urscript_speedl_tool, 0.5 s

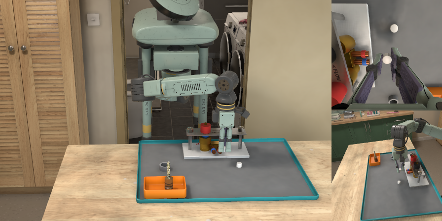R 212 798 1588, 0 100 -1, 3 -1 -100, 17. Base. Camera 879, 0 38 92, 100 0 0

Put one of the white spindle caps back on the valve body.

speedl(in_tool([-0.075, -0.130, -0.140, 0.00, 0.00, 0.00]), a=5)
rq_move(255)
set_base([0.000, 0.000, 0.000])
